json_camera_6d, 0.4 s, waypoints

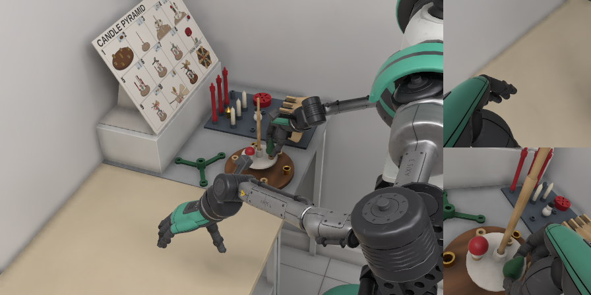R 145 3 1558, -24 81 54, -30 -59 75, 13, tips 16 28 124, 15 67 125, 6 45 63, -10 43 56, -22 42 51. L -55 196 1121, 6 78 62, 93 17 -31, 96, tips 15 12 123, 21 -106 124, 4 -106 125, -13 -107 122, -28 -104 102. Base. Camera 1075, -6 -78 -62
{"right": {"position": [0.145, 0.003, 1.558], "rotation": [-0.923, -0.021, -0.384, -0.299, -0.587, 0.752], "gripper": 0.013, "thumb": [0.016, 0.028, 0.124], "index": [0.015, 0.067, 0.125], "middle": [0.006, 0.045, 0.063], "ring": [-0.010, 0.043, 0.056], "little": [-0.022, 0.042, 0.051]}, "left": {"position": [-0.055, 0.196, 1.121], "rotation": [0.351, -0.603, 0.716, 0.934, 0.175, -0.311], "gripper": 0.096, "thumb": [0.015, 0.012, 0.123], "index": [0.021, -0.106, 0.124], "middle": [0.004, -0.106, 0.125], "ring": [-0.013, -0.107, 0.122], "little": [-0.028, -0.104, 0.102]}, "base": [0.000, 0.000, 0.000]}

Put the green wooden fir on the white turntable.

{"right": {"position": [0.146, 0.013, 1.563], "rotation": [-0.933, -0.031, -0.359, -0.271, -0.597, 0.755], "gripper": 0.000, "thumb": [0.016, 0.038, 0.121], "index": [0.017, 0.056, 0.122], "middle": [0.006, 0.044, 0.064], "ring": [-0.010, 0.042, 0.056], "little": [-0.022, 0.042, 0.050]}, "left": {"position": [-0.055, 0.196, 1.121], "rotation": [0.351, -0.603, 0.716, 0.934, 0.175, -0.311], "gripper": 0.096, "thumb": [0.015, 0.012, 0.123], "index": [0.021, -0.106, 0.124], "middle": [0.004, -0.106, 0.125], "ring": [-0.013, -0.107, 0.122], "little": [-0.028, -0.104, 0.102]}, "base": [0.000, 0.000, 0.000]}
